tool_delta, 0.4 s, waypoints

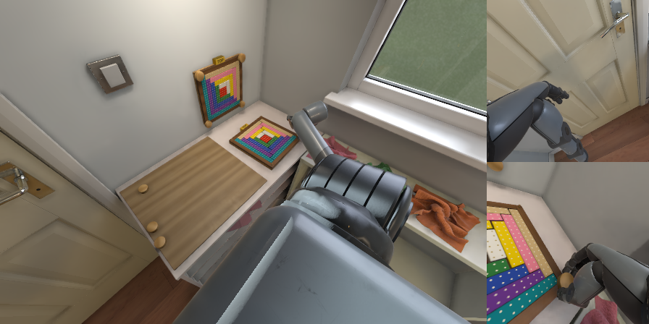R 275 598 665, 0 100 -1, 24 1 97, 27, tips 17 23 124, 25 67 125, 6 68 125, -14 43 56. L -643 404 -155, 0 100 0, 77 0 -64, 96, tips 17 13 122, 29 -106 123, 6 -107 125, -18 -107 121. Base. Head -50 51. Camera 640, 0 78 63, 100 0 0

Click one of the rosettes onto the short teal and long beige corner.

R500500500500500500506t500497500i500503500m500503500r500500500 L500500500 E501500
